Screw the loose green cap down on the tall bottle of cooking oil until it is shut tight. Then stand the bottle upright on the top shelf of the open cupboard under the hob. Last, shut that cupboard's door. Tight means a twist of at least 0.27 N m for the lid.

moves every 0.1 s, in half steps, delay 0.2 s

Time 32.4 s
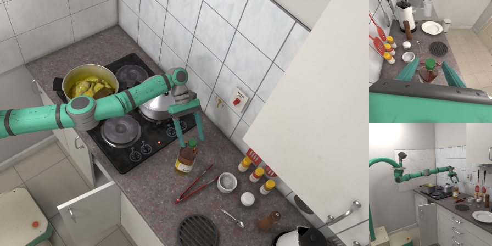C557 R560808418535564432411500454075e451769418

R504498499503440501500
R504496501501430502494e461474353
R503498501501426502500e452480358
R503498503503426501500e449496367
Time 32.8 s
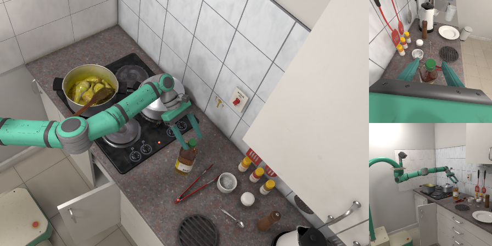C557 R560808418554564446429500429076e448762389

R503496501502426499500e448510378
R501496504500426500495e451522394
R501498504501424502500e457532411
R501498504502428499497e463528432
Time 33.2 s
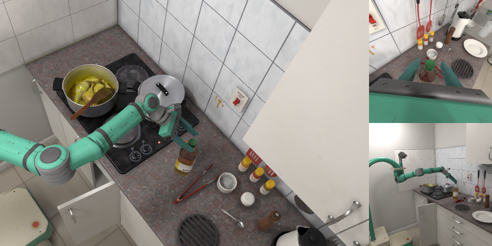C557 R561808419575564487484499401070e437760361

R501496502502436499500e476536453
R501498502502442499497e493554473
R503498501502446499500
R501496504502446499500e520584508
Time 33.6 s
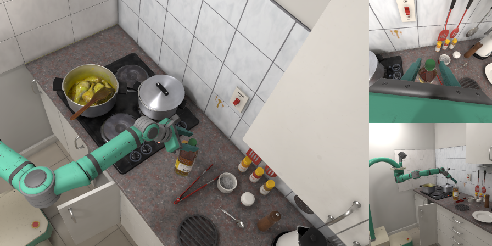C557 R560807420573565523530499405062e430767346

R499498504500444500500e533588529
R498504501499444498500e539562550
R497504503499446498496
R499500503500454500500
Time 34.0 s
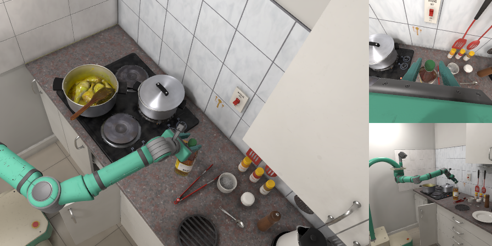C557 R560807420554565554570501429059e434783348

R499500503500466500500
R498500501499482498500
R500500500
hold
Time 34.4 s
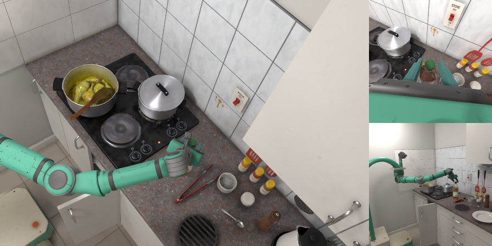C557 R560807420532564570590501457055e443785363

hold
hold
R500500500500500500491
hold
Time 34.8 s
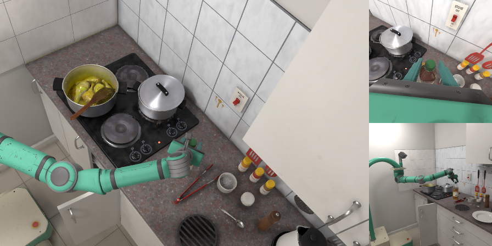C557 R560807420531564570591500459055e444785364

R501500502500500500460
R501500502500500500460
R501500502500500500490
R500500500500500500490
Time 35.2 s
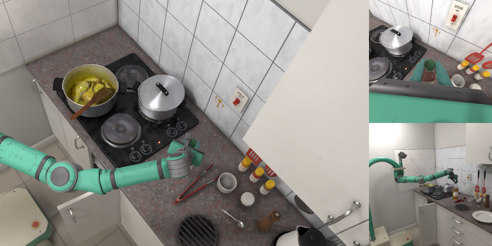C557 R560807420531564570591500459035e444785364

R500500500500500500490
R501504502
R501510502
R501516502
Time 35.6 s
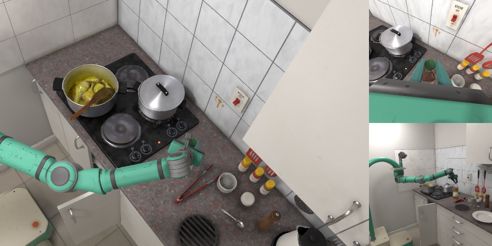C557 R560807420531564570591500459035e444785364

R501524502498502501500
R501528502498504501500
R501530502498506501500
R503532501497510503500
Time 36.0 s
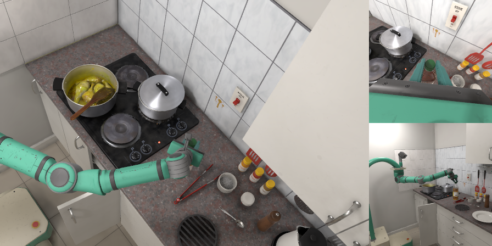C557 R560807420532563571591500459035e443786363

R503532501495516504500
R503532501495522504500e480508464
R504532499495524504500
R504532499496526506500
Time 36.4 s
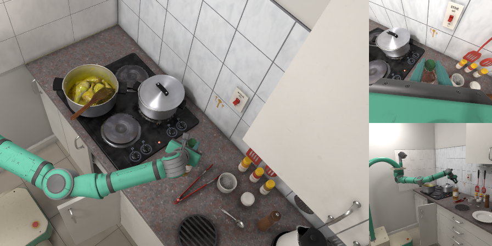C557 R559807420538562569588499452036e441789358

R503532497496530506500
R503532497496532506500
R503532495496532506500e481484475
R501532497496528506500e486478482
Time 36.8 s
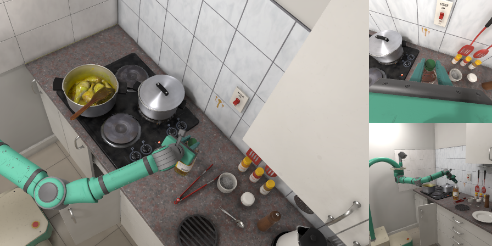C557 R560808421550562560577499436035e436789349

R499532498498526507500e490478489
R501532497498526507500
R501532497496522508500
R501532497496518508500
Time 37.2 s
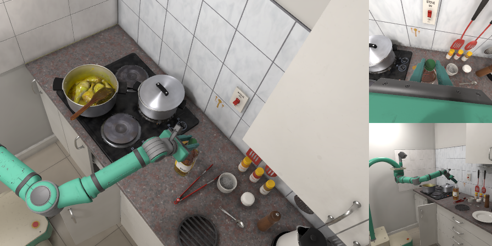C557 R560808420562561548562499421035e431784344

R501532497498514507500
R501532497498508507500
hold
hold
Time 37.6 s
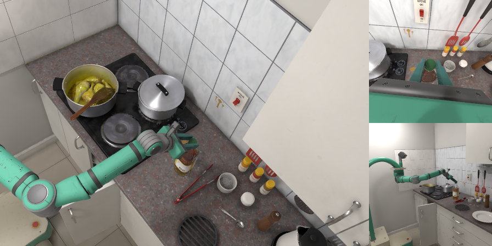C557 R560808420568561540551499414035e430780343

R499520498
R499510498
R499504498
R500500500497502505540
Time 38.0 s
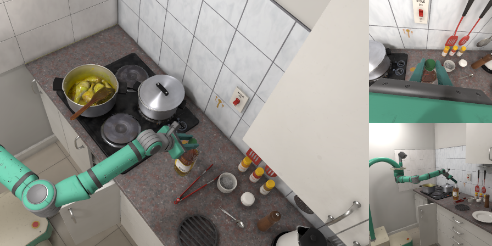C557 R560808420568562540551500414035e430780343

R500498500499502504540
R500498500501500502524
hold
hold
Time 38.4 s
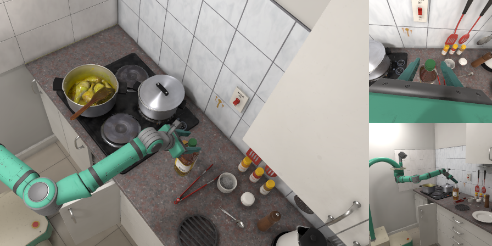C557 R560808420567564538550500413075e431779344

hold
R500512500500498500515
R500528500501496497540e498518494
R503546501501492497527e497532490
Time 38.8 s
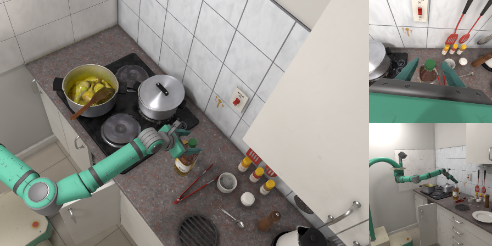C557 R560808420567564539550500413093e431779344

R501558504503488495500e498550492
R504574505504484494500e498568494
R506582504504482494496e500578500
R509586508504480494500e503582510
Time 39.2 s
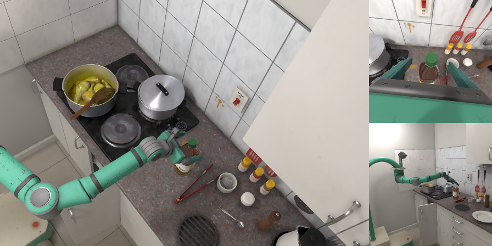C557 R561819421565561544556500417121e431786343

R507584510503480495487e503578516
R507574508503484497500e504564518
R504560507502488499493
R501546504500492500500
